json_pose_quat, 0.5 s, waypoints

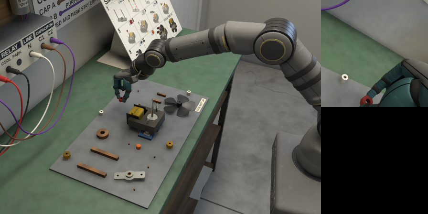R 665 -62 933, 8 16 -98, 90 -44 0, 5, tips 13 26 105, 13 50 105, 5 37 56. Base. Camera 339 749 1608, 18 -75 -63, -96 -26 3
{"arm": {"position": [0.665, -0.062, 0.933], "rotation": [0.048, -0.846, -0.525, -0.077], "gripper": 0.005, "thumb": [0.013, 0.026, 0.105], "index": [0.013, 0.050, 0.105], "middle": [0.005, 0.037, 0.056]}, "base": [0.000, 0.000, 0.000]}

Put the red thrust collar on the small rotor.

{"arm": {"position": [0.563, -0.048, 1.005], "rotation": [0.046, -0.845, -0.528, -0.075], "gripper": 0.000, "thumb": [0.013, 0.032, 0.103], "index": [0.014, 0.044, 0.104]}, "base": [0.001, 0.001, 0.000]}
